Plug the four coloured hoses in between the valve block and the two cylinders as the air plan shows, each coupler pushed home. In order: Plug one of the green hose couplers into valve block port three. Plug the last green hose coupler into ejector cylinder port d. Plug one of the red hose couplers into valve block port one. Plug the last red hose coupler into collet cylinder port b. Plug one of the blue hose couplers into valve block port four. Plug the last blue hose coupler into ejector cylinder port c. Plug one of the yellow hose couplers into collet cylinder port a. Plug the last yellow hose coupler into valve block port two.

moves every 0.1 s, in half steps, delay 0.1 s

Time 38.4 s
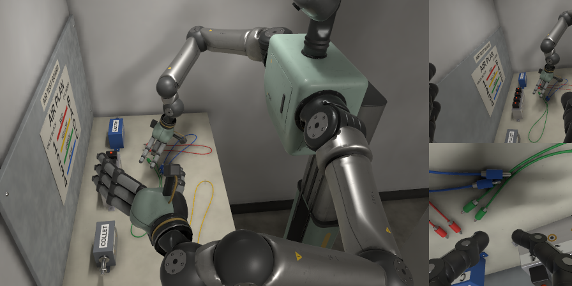C539 R454735527470595513461500408024t500479645i523597634m500520647r477602630e492639584 L473612368458509590586535537126t500576645i523426647m500426647r477426647e576631329

R493544539500554500500e485512477
R491544538500554500500i500504497e481506472
R491544534500554500500e485516472
R492544528498554499500e490526472
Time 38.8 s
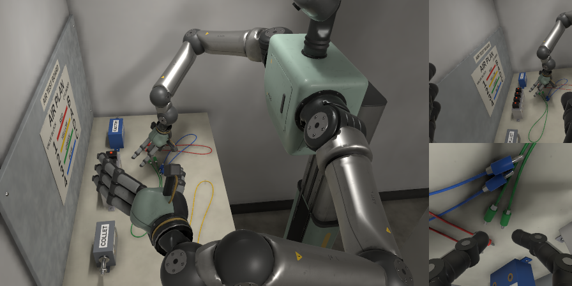C539 R452745536477594524427500431024t500479645i523598633m500520647r477602630e489642579 L474612368458509590586535537126t500576645i523426647m500426647r477426647e576632329

R496544521498556499500i500504496e490530468
R499536511499548502500e488522467
R500524504499536502500i500504497e484506467
R501512503500522500500i500502498e486498475
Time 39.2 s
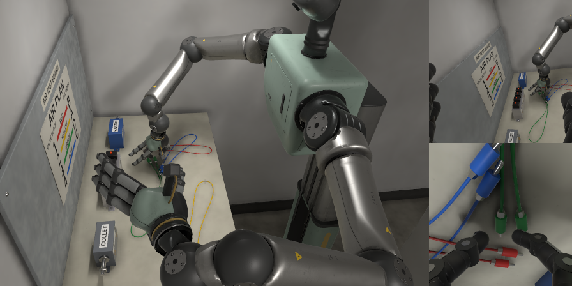C539 R451754539488595530407500464024t500479645i523599632m500520647r477602630e487646572 L473612368458509590586535537126t500576645i523426647m500426647r477426647e576632329

R502502501500510500500i500503497
hold
R501500503
hold
